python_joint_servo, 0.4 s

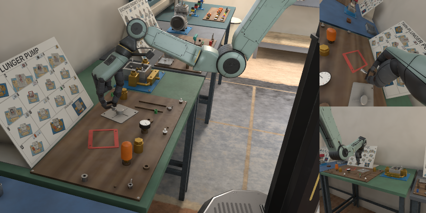R joints 5 18 92 25 -82 -40, 656 49 903, 0 0 -100, 78 62 0, 11, tips 19 35 149, 21 78 150, 8 53 76, -13 51 68. Torso joints 710. Base. Camera 496 1088 1458, -2 -88 -48, -100 -1 6
arm.servo_j([0.088, 0.312, 1.613, 0.434, -1.439, -0.705])
arm.gripper.move(0.011)
arm.move_thumb(0.019, 0.035, 0.149)
arm.move_index(0.021, 0.078, 0.150)
arm.move_middle(0.008, 0.053, 0.076)
arm.move_ring(-0.013, 0.051, 0.068)
torso.move(0.710)
base.move(0.000, 0.000, 0.000)

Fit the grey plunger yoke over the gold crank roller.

arm.servo_j([0.186, 0.272, 1.695, 0.399, -1.456, -0.630])
arm.gripper.move(0.000)
arm.move_thumb(0.022, 0.060, 0.141)
arm.move_index(0.024, 0.054, 0.142)
